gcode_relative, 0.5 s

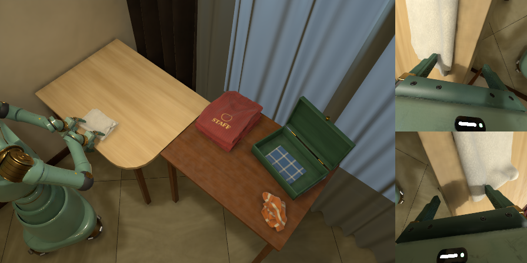R 439 -85 -7, 54 0 -84, 84 0 54, 106. L 424 73 -6, 54 -1 -84, -84 0 -54, 106. Base. Camera 92 -1134 1615, 41 34 -84, 66 -75 2

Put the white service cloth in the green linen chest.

T1 G91 G1 X-0.3 Y-0.3 Z-6.5
T2 G91 G1 X0.1 Y-0.7 Z-6.2
